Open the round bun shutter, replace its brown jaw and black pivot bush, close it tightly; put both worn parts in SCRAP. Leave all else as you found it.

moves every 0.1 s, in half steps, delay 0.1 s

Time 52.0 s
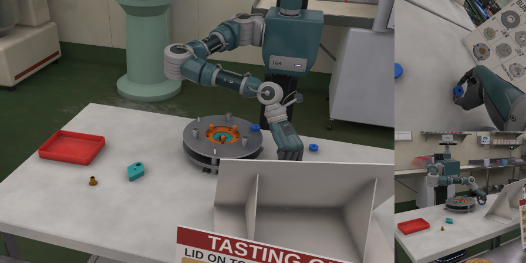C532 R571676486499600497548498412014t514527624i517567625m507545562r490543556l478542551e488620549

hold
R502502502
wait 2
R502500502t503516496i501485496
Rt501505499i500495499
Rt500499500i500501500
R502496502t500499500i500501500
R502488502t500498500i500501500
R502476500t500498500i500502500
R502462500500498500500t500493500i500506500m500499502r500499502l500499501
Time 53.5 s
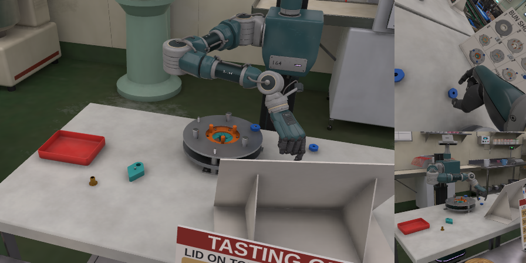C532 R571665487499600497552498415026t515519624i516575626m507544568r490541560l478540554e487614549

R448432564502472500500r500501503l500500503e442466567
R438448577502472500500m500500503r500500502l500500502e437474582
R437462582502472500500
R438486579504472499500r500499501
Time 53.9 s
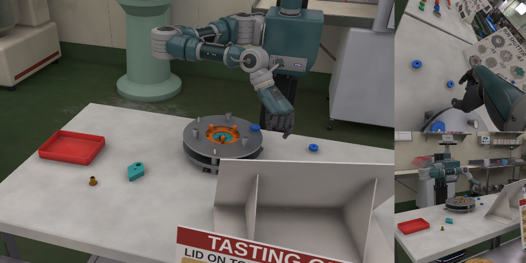C532 R561651499499600498567499426026t515518624i515575626m506544573r490541564l478540558e476607562

R447506570504474499500r500499501l500500501
R465528546504482499500
R484538523502488500500
R495540509l501499501
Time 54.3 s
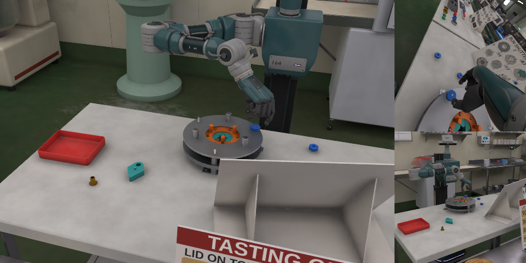C532 R550651513500600499579499439026t515518624i515575626m506544574r490540566l478540559e467610578

R501532504
R503518504
hold
R502500502
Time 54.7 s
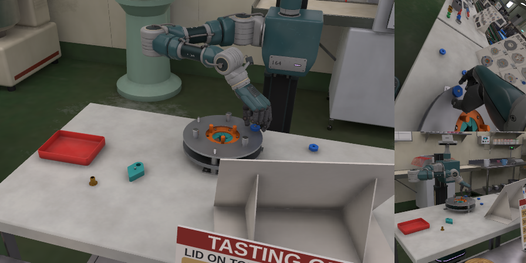C532 R549658514500600499581499441026t515518624i515575626m506544574r490540566l479539560e467613579

hold
R498498500t500503500i500497500
R481500497t500505499i500495499l500500499
R469500499500498502500t502518497i502482496m500500498r500501498l500501498
R489500528t501500500i500499500m500500501r500501500l500501500
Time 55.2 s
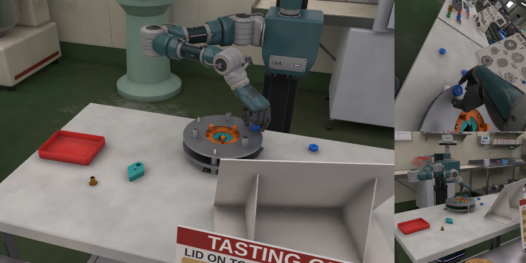C532 R548658514500600499581499441023t515520624i515573625m506544574r490540566l479539560e466613580

R521498553t501509498i502484497m500500499r500500499l500500499e493492519
R544500533t501516495i504470492m500500497r500500497l500500497e506492485
R547500480t502528489i506458486l501500497
R519500434t499488503i499508502m500500502r500500502l500500502
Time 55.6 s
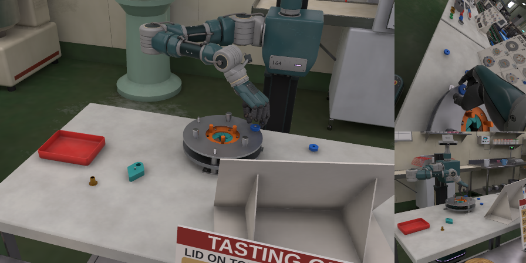C532 R550658519500600499581500442004t516534621i516563624m506544572r490540564l479539558e465612582

R485500425m500500502r500500502l500499502
R454502465t489479505i497519505m500500502r500500502l500500502
R440506516t477481504m500500501r500500501l500500501
R460508553t470480504
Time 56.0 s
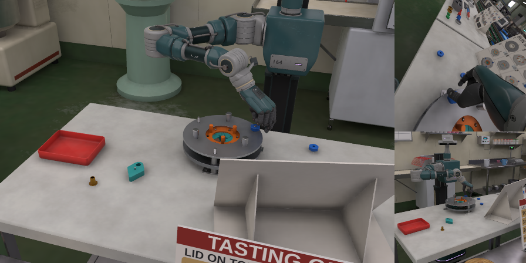C532 R551657511501600501581500442009t539533621i516570625m506543573r490540565l479539559e468613575

R511510567t480488501m500500501
R550502532t498502500i502492500e504492485
R554502483t505507500i503485500
R522498437
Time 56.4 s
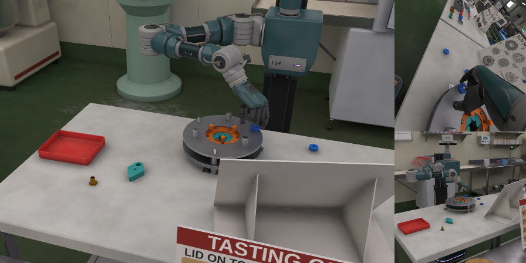C532 R549658519500600500581500441029t509515625i515576626m506543574r490540566l478539559e465612582

R484500432t503504500i500499500
R457498473t497508499
R456500528t496513499i499502500
R486498571t499504499
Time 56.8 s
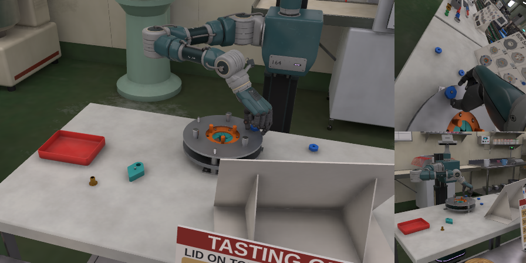C532 R548658508500600500581500442022t515519625i516570626m506543574r490540566l478539559e468613576

R523496575
R550500532502500500500t500499500i502492499e507494483
R549500476i503487499
R519500432i501496499
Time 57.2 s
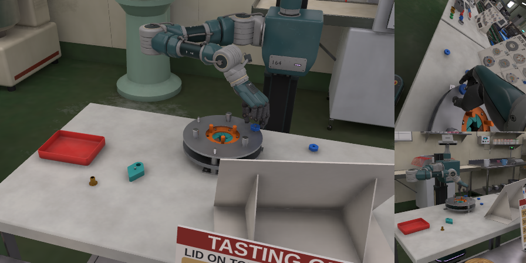C532 R550658519500600499581500441020t514523624i515574626m506543574r490540566l478539559e465612582

R484502430i500499500
R457498473i499501500
R456500526t493513498
R485498569t499505499
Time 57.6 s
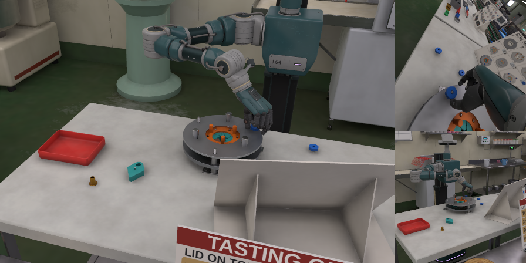C532 R549658509500600500581500441026t517515625i516570625m506543574r490540566l478539559e468613576

R521496574t500501500
R550500532t501499501e505492483
R549500478i503487499
R519500434i501496500
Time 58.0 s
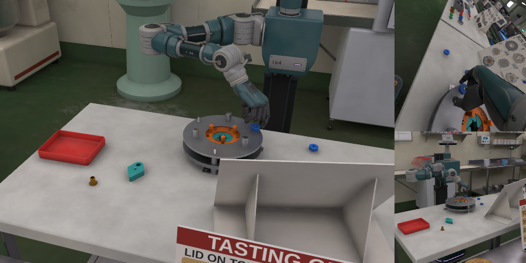C532 R550658519500600500581500441021t514523624i514574625m506543574r490540566l478539559e465612582

R484500428i500499500
R457498471t495505499
R455500524t492512498i500501500
R485500569t498505499i500501500
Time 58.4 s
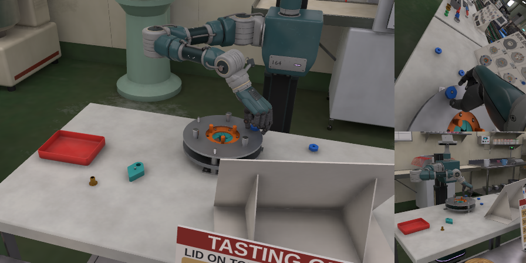C532 R548658509500600500581500441023t516519625i515571625m506543574r490540566l478539559e468613576

R523498575t500501500
R550500534t501499500i502493499
R549500478i502487499e521496446
R519500432i500496500e523494443
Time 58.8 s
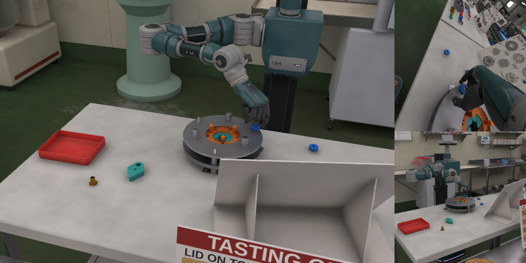C532 R550658519500600499581500441021t515523624i515574625m506543574r490540566l478539559e465613582

R484500428i499500500
R457498473
R455498524t492512499
R485500569
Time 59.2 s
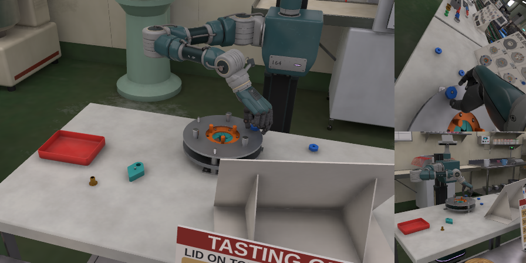C532 R548658509500600500581500441024t516518624i515571625m506543574r490540566l478539559e468612576

R521498576t500501500
R550500534i502493500
R549500476i503487499
R521500432i501495500e525498441
